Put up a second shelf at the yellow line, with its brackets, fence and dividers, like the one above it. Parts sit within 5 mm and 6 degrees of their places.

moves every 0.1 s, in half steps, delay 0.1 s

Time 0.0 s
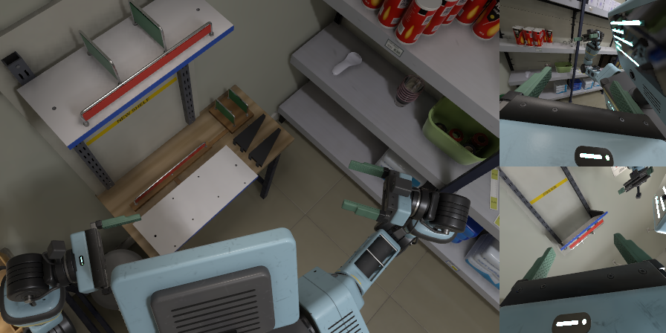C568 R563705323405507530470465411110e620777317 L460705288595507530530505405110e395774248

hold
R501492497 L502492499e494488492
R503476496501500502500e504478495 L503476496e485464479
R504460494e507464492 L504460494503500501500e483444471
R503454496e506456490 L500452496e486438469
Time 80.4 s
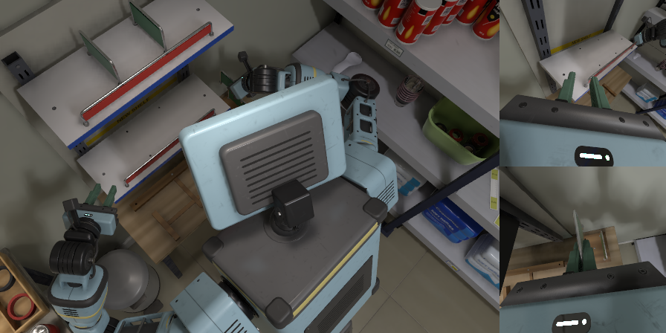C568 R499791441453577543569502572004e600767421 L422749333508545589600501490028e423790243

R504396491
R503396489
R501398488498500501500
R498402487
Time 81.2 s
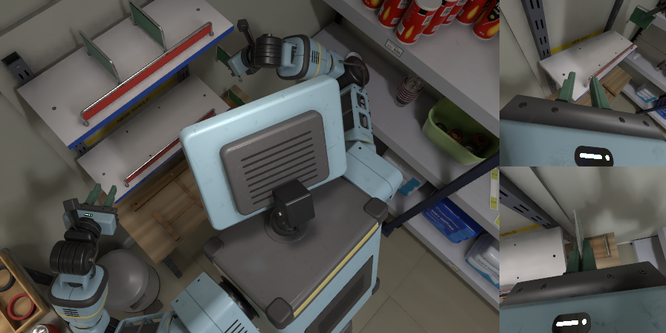C568 R495751433453577543570503571004e587751425 L422749333508545589600501490028e423789242

R427490427501500502500
R426494425e418476488
R426498425e425466484
R426498425e421468477
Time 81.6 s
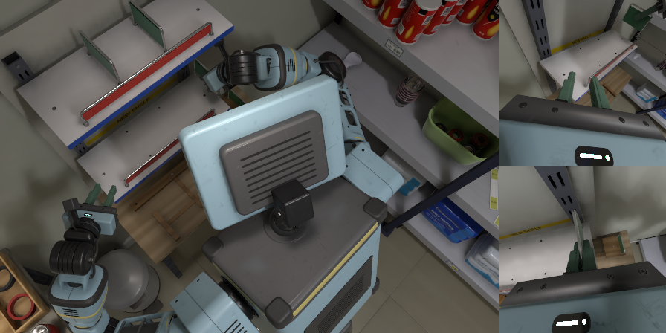C568 R479750417453577543570503571004e568747424 L422749333508545589600501490028e423790243

R426500425e423464472
R426502425e423466467
R426502425e419478460
R426502425e421486455
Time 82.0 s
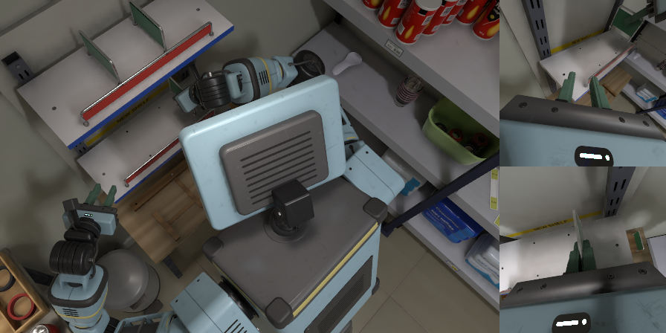C568 R463750400453577543570503571004e550739418 L422749333508545589600501490028e423790243

R426498425
R429504426
R431504430
R436504436
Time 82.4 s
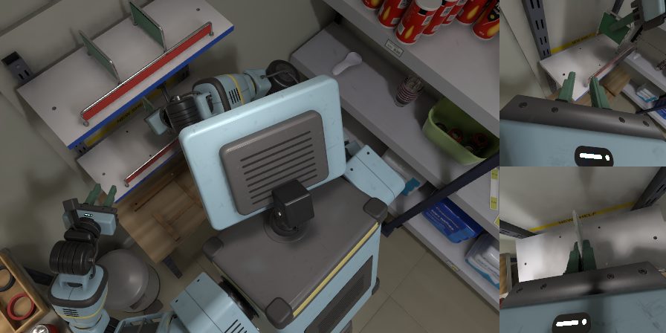C568 R446751384453577543570503571004e532736406 L422749333508545589600501490028e423789242

R450508447
R464512460
R477516478e484500481
R488516490
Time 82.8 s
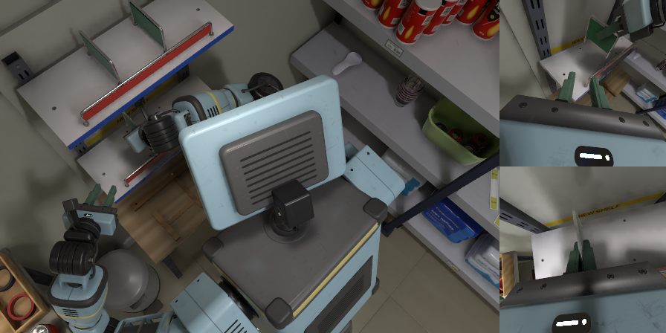C568 R436753374453577543570503572004e521735395 L422749333508545589600501490028e423789242

R496510497
R500504500
hold
R500502500
